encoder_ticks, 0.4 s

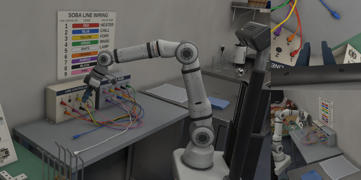R joints 8 13 94 8 49 -20, 637 -59 172, 41 5 -91, -14 99 0, 23. Torso joints 370. Base. Camera 436 1271 681, -3 -95 -32, -100 0 9
2142,2197,3123,2143,2611,1817,23,370,0,0,2048

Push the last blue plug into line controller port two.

2101,2241,3128,2234,2595,1601,23,370,0,0,2048
